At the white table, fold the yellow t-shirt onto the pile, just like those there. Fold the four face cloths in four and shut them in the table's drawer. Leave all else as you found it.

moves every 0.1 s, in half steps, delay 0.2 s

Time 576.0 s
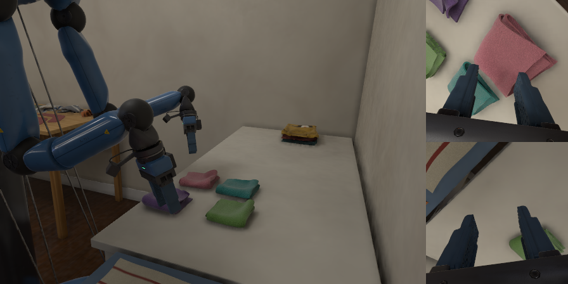C516 R477588415529596505440514579050e387562425 L480591531517589459488544589045e394558539

B479472578
B480473576
B480474573
B481475569
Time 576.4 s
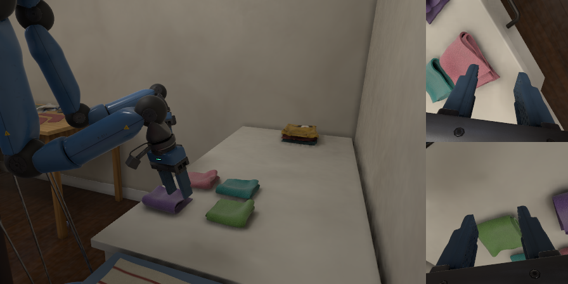C516 R481588433527596512423514562050e391562420 L455591546527589464466544583045e370558533

B482477564
B484479559
B485482553
B487484546
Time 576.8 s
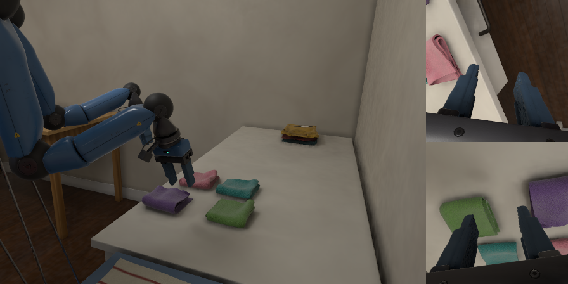C516 R480588451523596518410514542050e397562417 L428591555535589472447544573045e347558521

B489487539
B491489531
B493492523
B496495515
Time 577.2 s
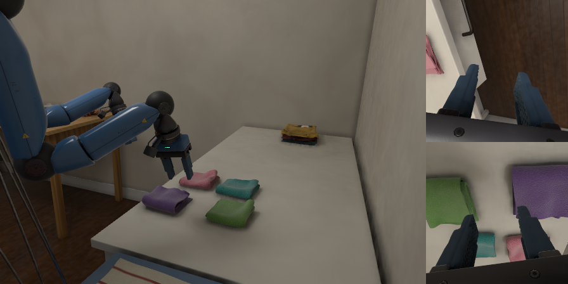C516 R478588462521596521405514529050e399562417 L412591557538589477438544565045e337558513

hold
hold
hold
hold
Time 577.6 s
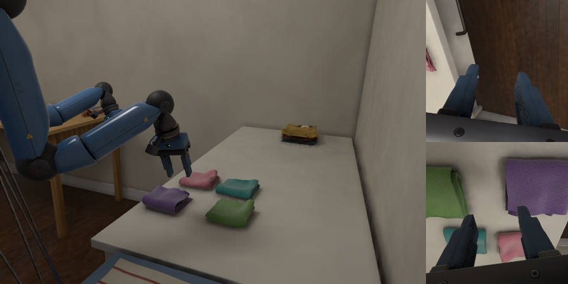C516 R477588464520596522404514526050e400562416 L408591557539589478435544563045e335558511

hold
hold
R494494499503512503500 L505504489497498501500
R491490500508526506500 L511510481493494501497
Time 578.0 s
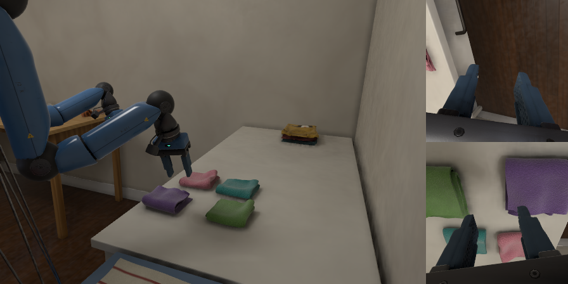C516 R477588465520596521404514526050e400562416 L408591557539589478435544563045e336558511

R488488501510530507500 L512512479491494500500
R488488501510530507500 L512512479492494498500
R488488501510530507500 L513512477492494498500
R489488499508530506500 L513510477493494501496
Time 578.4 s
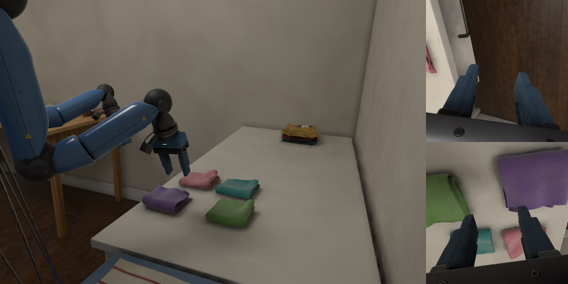C516 R475586465520595523410508543050e399562416 L411594553539588475433546558045e335559510

R489488499507530508500 L512510479493494501500
R488488501509530509500 L512512479491494500500
R488490501510530507500 L513512477491494500500
R488490501510528507500 L513512477491494500500
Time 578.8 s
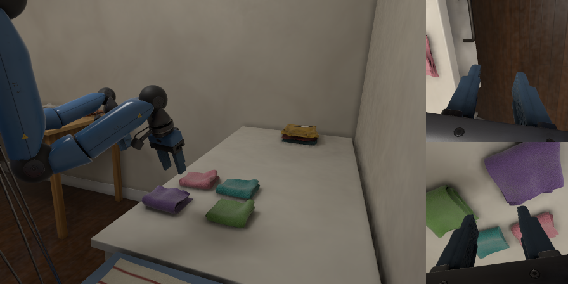C516 R473584465520595525421501561050e397562415 L413596549540587472430549553041e335559509

R488488501509528509500 L512510479492494498500
R489488499509530509500 L512510479494494499497
R489488499508530506500 L513512477493494501500
R489488499508530506500 L515510478492494498500
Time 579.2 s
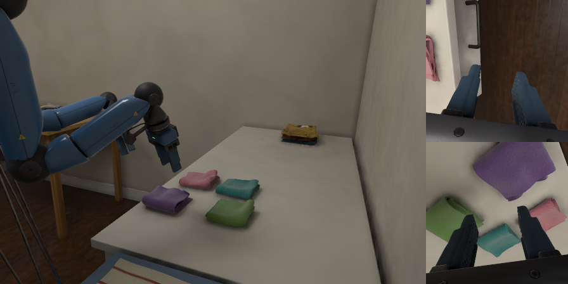C516 R470581465521594527440490579050e395562414 L416599544542585468428553545041e335559507

R488490501509528509500 L516510479494494495500
R490492502509528509500 L517510477495492491500
R490494502509528509500 L517510477497492488500
R490494502509528509500 L517510477498492486500
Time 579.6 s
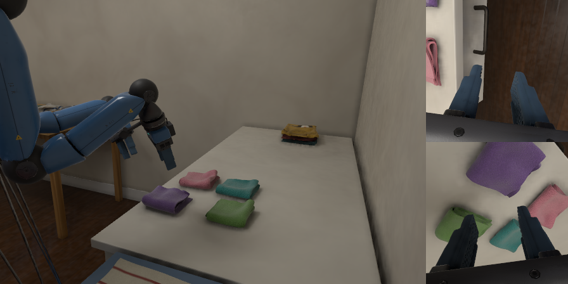C516 R468579465522593529460482590050e394562413 L420602539545582466427556539038e334560505

R490492502509528509500 L519510478499494488500
R490492502508530510500 L519512478499494488497
R490494502508530510500 L519512478497492488500
R491494500507528508500 L517510477497492488500
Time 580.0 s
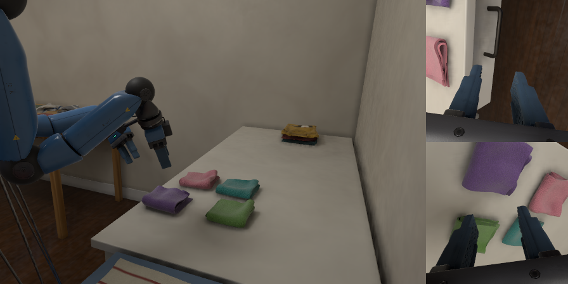C516 R466578465522593530482473595050e393562412 L424604534554577467431564534038e331561501

R491494500507528508500 L517510477497492488500
R490494502509528509497 L517510477497492488500
R490492502509528509500 L517510477497494488500
R490492502509528509500 L519510478497494488500
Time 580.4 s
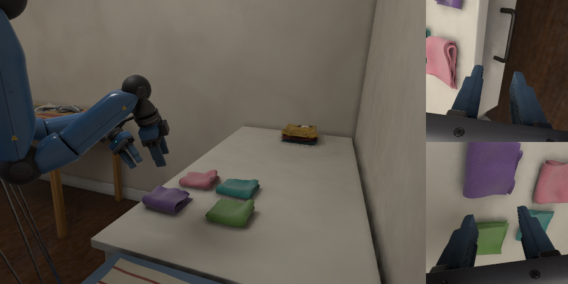C516 R464576466523592531506467594050e391562411 L428607529563571469435571528035e327561498

R492494503509528509500 L517510477497492488500
R492494503507526508500 L516510479499492488500
R494496499504516506500 L509506489499496493500
hold
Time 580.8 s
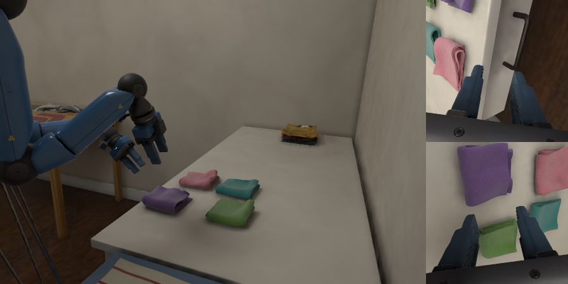C516 R462575466523592532528462588047e390562411 L432609524571564471440577523035e325562495

hold
hold
R500504500 L500504500
R500516500e498516499 L501516498e498516499
R500530500e500534500 L501530498e498534499
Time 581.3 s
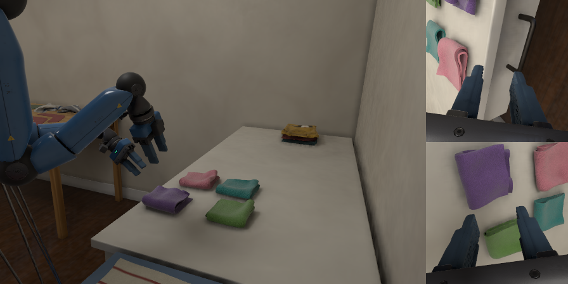C516 R461575466523592532533462586047e390562411 L433610523573562472442578522035e325562495

R500544500e498542499 L498544499e498542499
R502550501e494540495 L499552502e500540500
R500546500e495538497 L500546500e500540500
R500538500e498540499 L500536500e498540499
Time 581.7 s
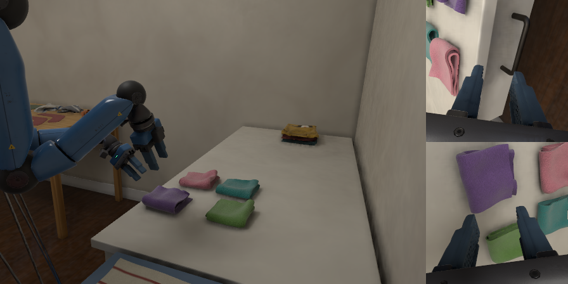C516 R461583466523592532533462586047e389570410 L433618523573562472442578522035e325570495

R500536500e500540500 L500536500e498540499
R500536500e500540500 L500538500e498540499
R500532500e502540501 L500532500e498540499
R500520500e505536503 L500520500e496536498
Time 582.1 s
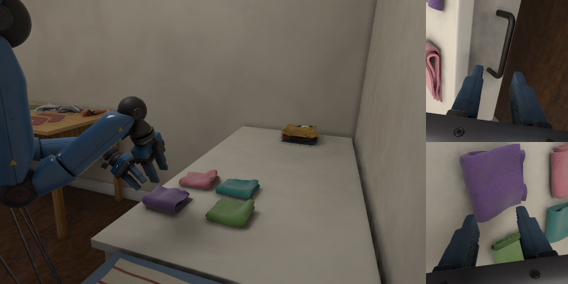C516 R461591466523592532533462586047e389577410 L433626523573562472442578522035e325576495

hold
hold
hold
hold
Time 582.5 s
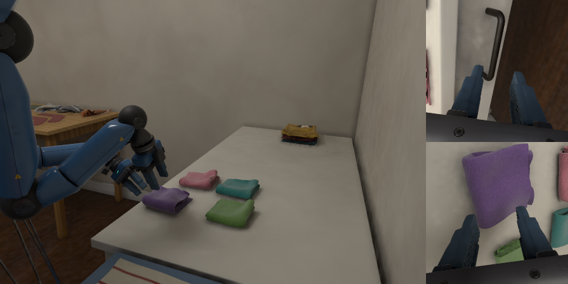C516 R461596466523592532533461586047e390583411 L433631523573562472442578522035e324583495

hold
L512512492
L524522487
L529524485
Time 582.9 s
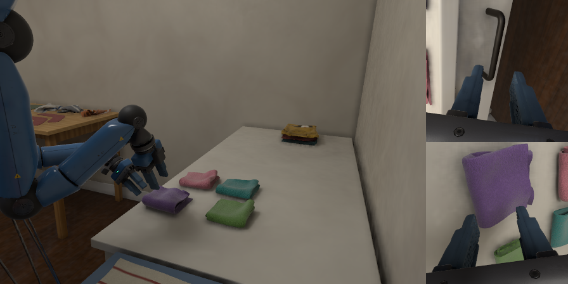C516 R461596466523592532533461586047e390583411 L433631523573562472442578522035e325583495

L528524487
L526526486
L526522486501498498500
L515514491
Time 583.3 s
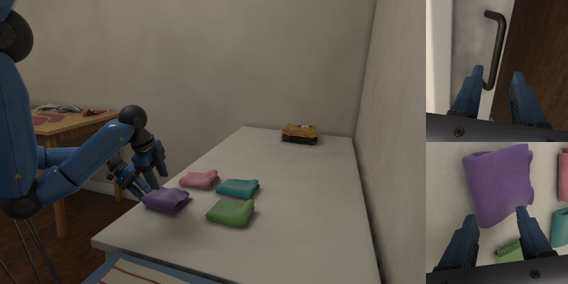C516 R461596466523592532533462586047e390583411 L440637519573562472442578522035e330583497

L503504497500500500500
hold
hold
L510506498
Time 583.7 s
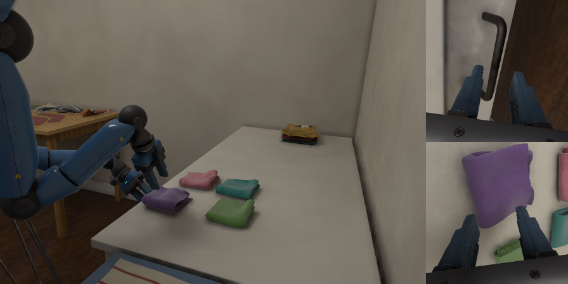C516 R461596466523592532533462586047e390583411 L442639518573562472442578522035e331582498

L520514494500500500496
L524516491
L522518490500500500494
L522516490
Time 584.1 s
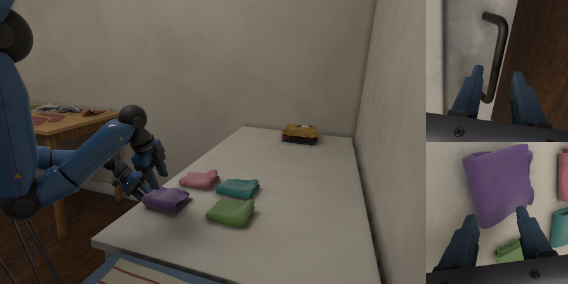C516 R461596466523592532533462586047e390583411 L445641517573562472442578522035e334582499

L519514491
L513508495
hold
hold
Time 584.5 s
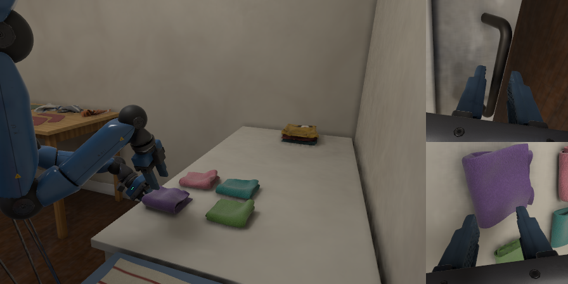C516 R461596466523592532533462586047e390583411 L450644515573562472442579522029e338581500

L499498502500500500471
hold
L500500500
hold
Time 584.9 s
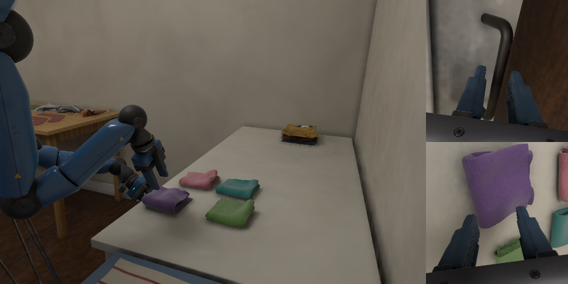C516 R461596466523592532533462586047e390583411 L450645515573562472442578522024e339581500

hold
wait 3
L496500500
L488502503
L482502505502502501500
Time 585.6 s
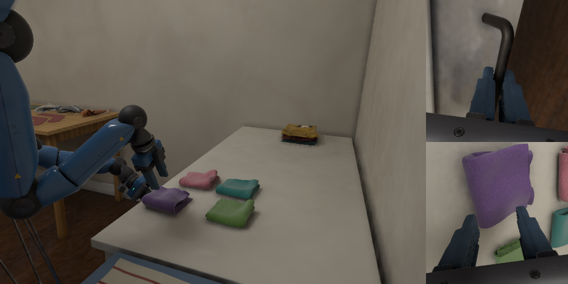C516 R461596466523592532533462586047e390583411 L450645515573562472442579522012e339581500

L475502506501502503500
L465502510
L449502516
L440502521
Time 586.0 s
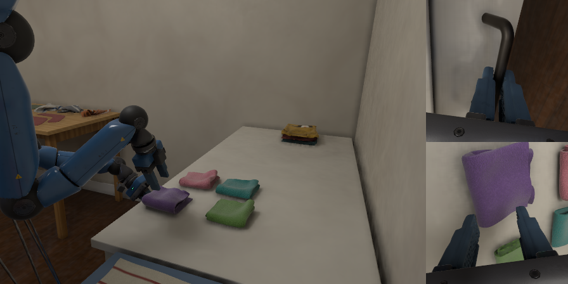C516 R462596466523592532533462586047e390583411 L448645516573562472442578522012e338581500

L438502520
L440502521
L440502521
L440502521
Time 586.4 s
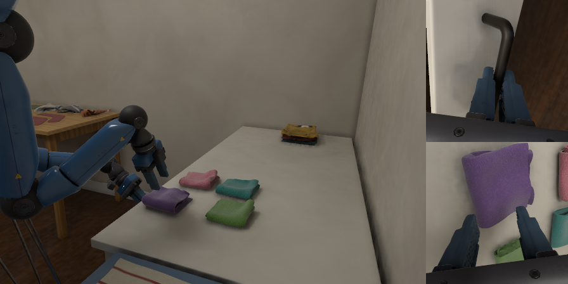C516 R461596466523592532533462586047e390583411 L436645520573562472442578522012e329583497

L440502521
L440502521
L440502521
L440502521
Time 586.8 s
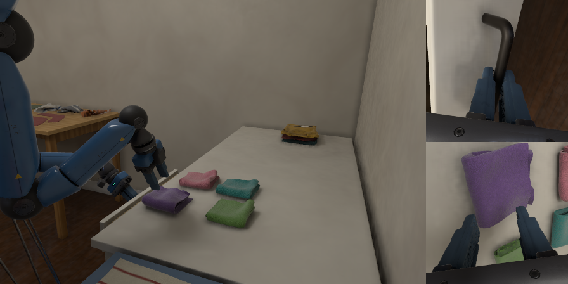C516 R461596466523592532533462586047e390583411 L425645525573562471442579522012e323583494

L440502521
L441502519
L441504519
L451504515
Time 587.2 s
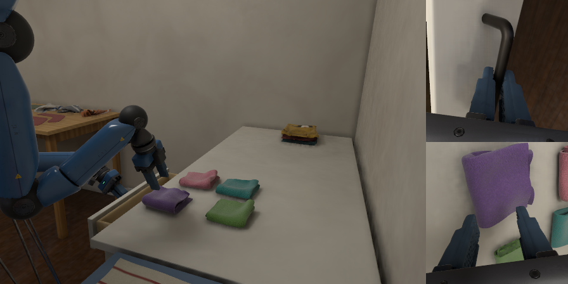C516 R461596466523592532533462586047e390583411 L414644529573562471442579522012e318583491

L472504507
hold
hold
L488504501
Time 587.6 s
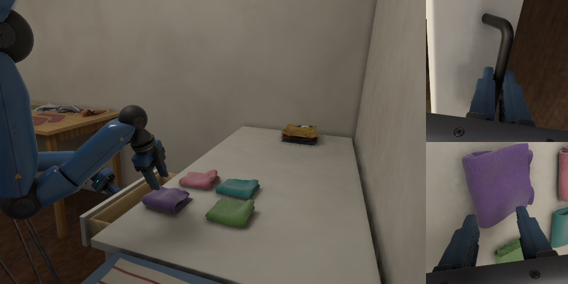C516 R461596466523592532533462586047e390583411 L409644531573562471442579522012e317583490

L483504503
L480504504
L478504505
L478504505
L479504503
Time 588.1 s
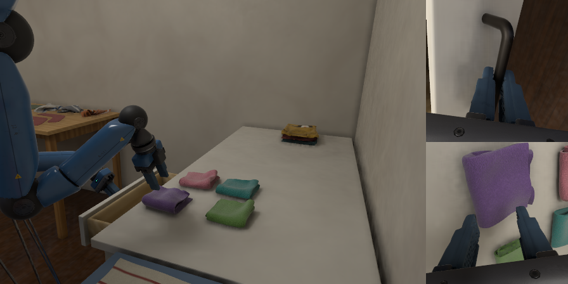C516 R461596466523592532533462586047e390583411 L407644532573562471442579522012e317583489

L480504504
L480504504
L478504505
L478504505
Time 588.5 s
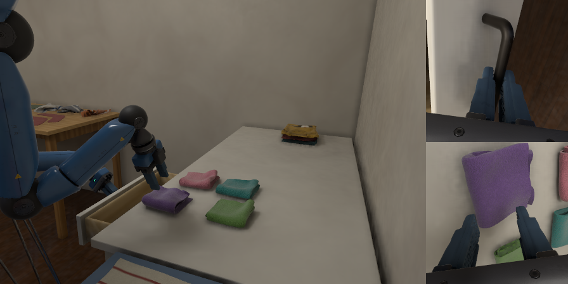C516 R461596466523592532533462586047e390583411 L405644532573562471442579522012e317583488

L480504504
L480504504
L478504505
L478504505
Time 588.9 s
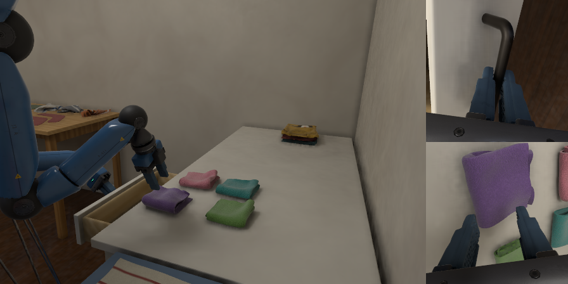C516 R461596466523592532533462586047e390583411 L403644533573562471442579522012e316583488

L480504504
L480504504
L478504505
L478504505
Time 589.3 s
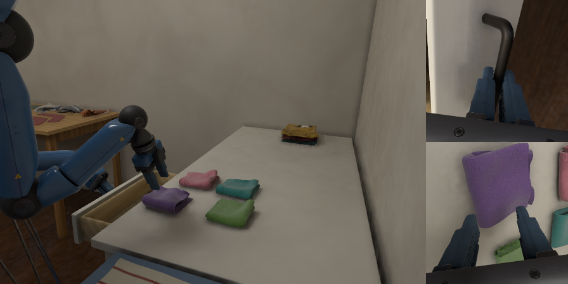C516 R461596466523592532533462586047e390583411 L400644534573562471442579522012e316583487

L480504504
L480504504
L479504503
L478504505
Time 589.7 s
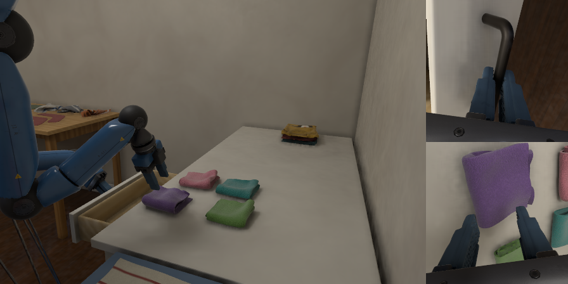C516 R461596466523592532533462586047e390583411 L398644535573562471442579522012e316583487

L479504503
L480504504
L480504504
L479504503
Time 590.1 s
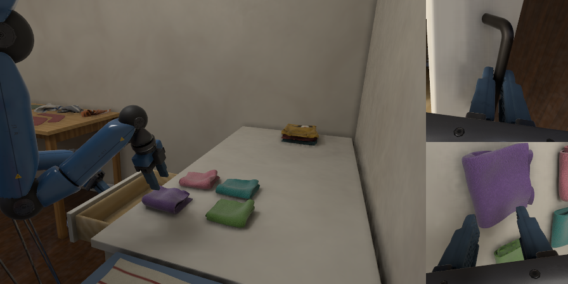C516 R461596466523592532533462586047e390583411 L396644536573562471442579522012e316583486

L479504503
L479504503
L479504503
L480504504
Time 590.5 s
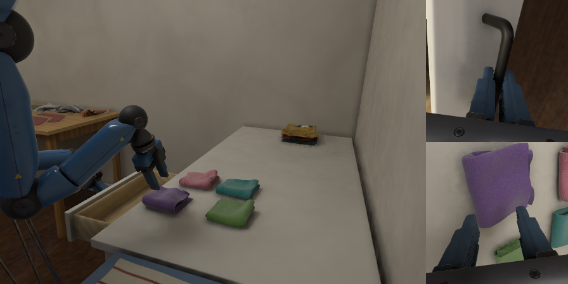C516 R461596466523592532533462586047e390583411 L393644537573562471442579522012e316583486

L480504504
L479504503
L479504503
L479504503
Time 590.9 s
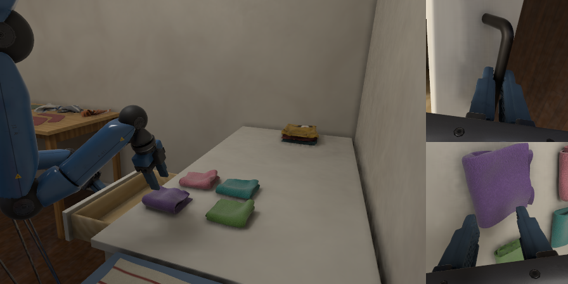C516 R461596466523592532533462586047e390583411 L391644538573562471442579522012e316583486

L479504503
L480504504
L480504504
L480504504
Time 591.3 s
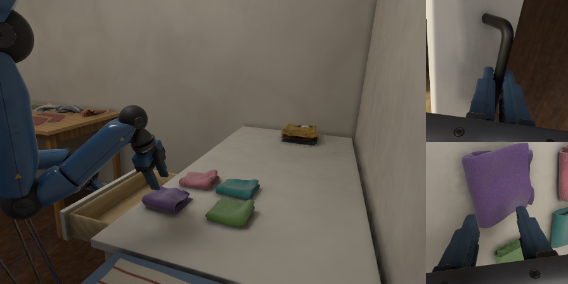C516 R461596466523592532533462586047e390583411 L389644539573562471442579522012e317583486

L480504504
L479504503
L479504503
L480504504503500503500
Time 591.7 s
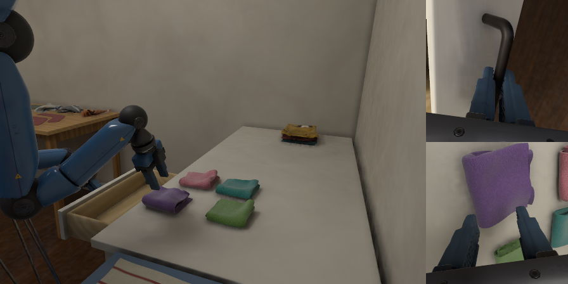C516 R461596466523592532533462586047e390583411 L387644540573562471442579522012e317583485

L480504504
L479504503
L479504503
L480504504
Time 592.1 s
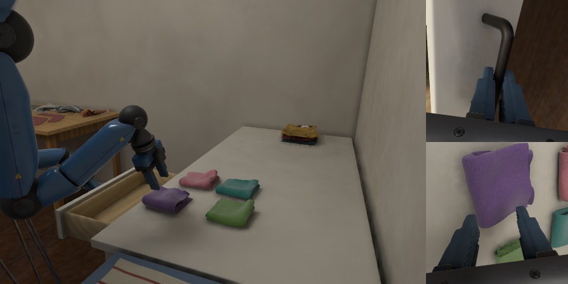C516 R461596466523592532533462586047e390583411 L384644541573562472442578522012e317583485

L480504504
L479504503
L479504503
L480504504
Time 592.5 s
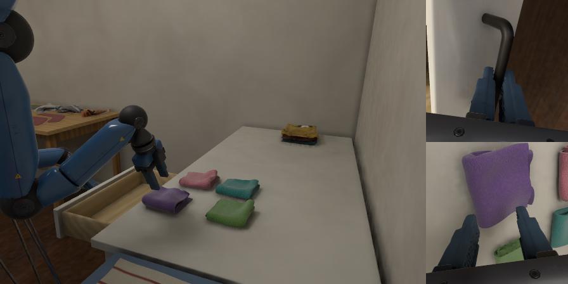C516 R461596466523592532533462586047e390583411 L382644542573562472442578522012e317583485

L481504502
L484504501
hold
hold
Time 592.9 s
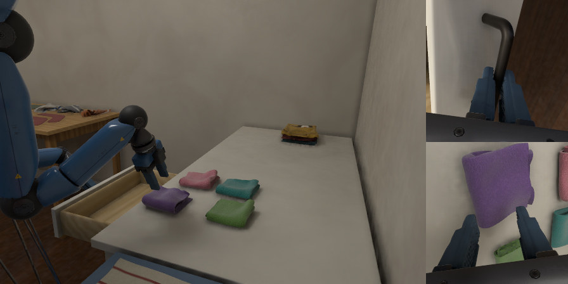C516 R461596466523592532533462586047e390583411 L380644542573562472442578522012e317583485

hold
L488506501
L484506501
L480506504
L479506503
L479506503
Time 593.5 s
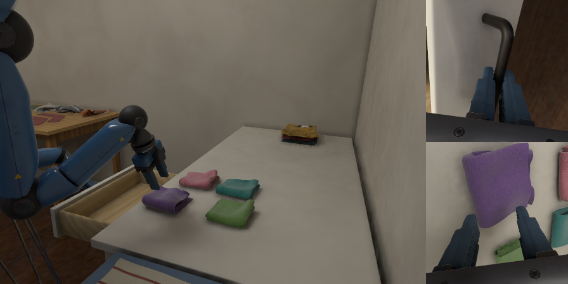C516 R461596466523592532533462586047e390583411 L379644543573562472442578522012e318583485

L480506504
L481506502
L480506504
L479506503
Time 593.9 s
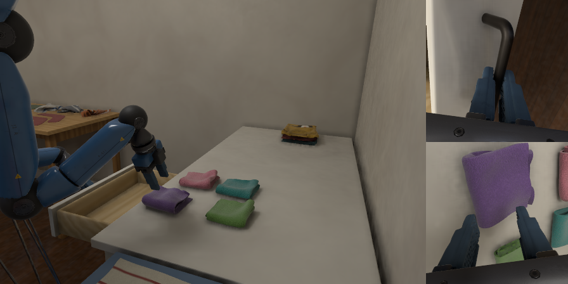C516 R461596466523592532533462586047e390583411 L376644544573562472442578522012e318583486

L479506503503502503500
L480506504
L481506502
L480506504
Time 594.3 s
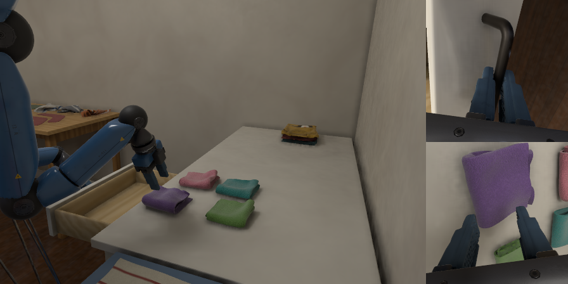C516 R461596466523592532533462586047e390583411 L374644545573562472442578522012e318583486

L479506503502504501500
hold
hold
L489506499
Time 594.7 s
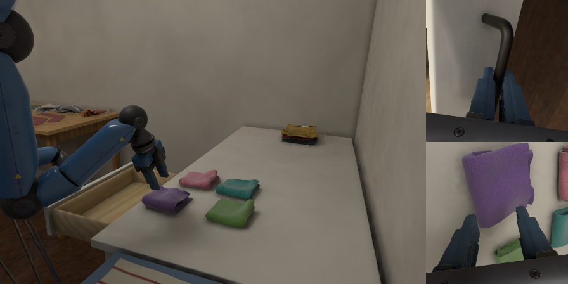C516 R461596466523592532533462586047e390583411 L372644546573562472442579522012e318583487

hold
hold
R499504502500500500503 L492506498
R499524506495500506500
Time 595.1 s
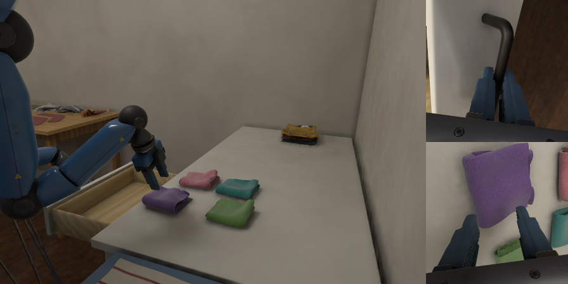C516 R461596466523592532533462586047e390583411 L371644546573562472442579522012e318583487

R499544511490498513505
R503552512487498514500
R503552512487498514500
R500544509491498509500
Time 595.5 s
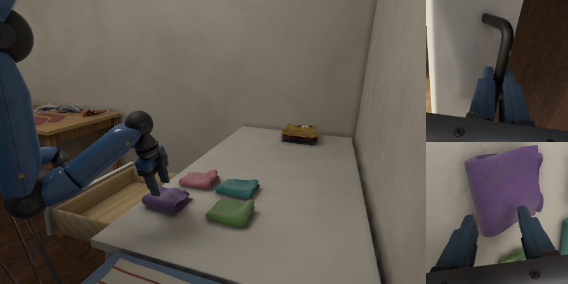C516 R462604468515595526535470589052e393583413 L371644546573562472442579522012e318583487

R498532504496498505500
R497528501
R497528501499500502500
R497528501498500504500
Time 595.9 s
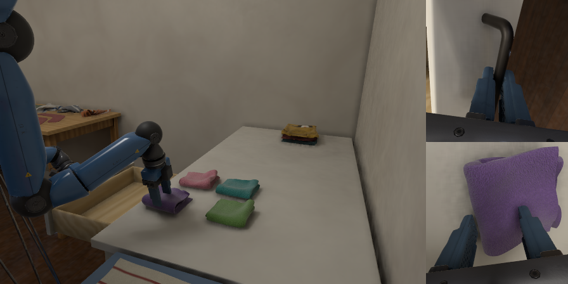C516 R462612469510597522535476590052e395583414 L371644546573562472442579522012e318583487

R500526500497500503500
R500514500
R497504501
hold
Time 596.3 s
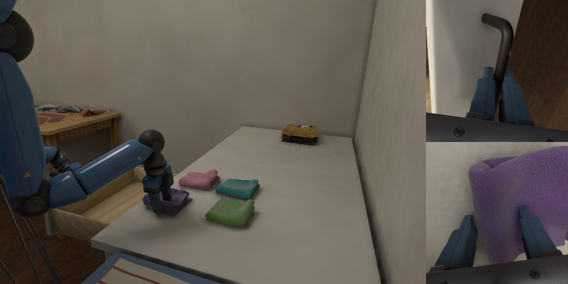C516 R462618469508598521536478591052e394583413 L371644546573562472442579522012e318583487

hold
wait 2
R499500502499498502488
R499502502499498502476
hold
